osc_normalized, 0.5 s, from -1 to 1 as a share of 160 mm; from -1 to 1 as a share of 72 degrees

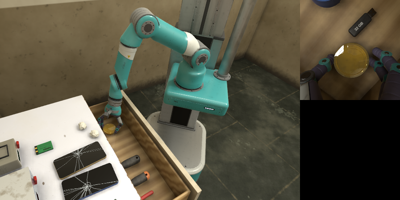R 339 -309 604, 37 -7 -93, -1 -100 7, 56, tips 0 -32 122, 10 43 123, -10 35 124. Camera 931 -46 1350, -74 -12 -66, -23 97 8

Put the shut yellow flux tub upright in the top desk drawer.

[0.000, 0.000, 0.000, 0.000, 0.000, 0.000, -0.27, 0.000, -0.080, 0.004, 0.000, 0.000, 0.000, 0.000, 0.078, 0.006]
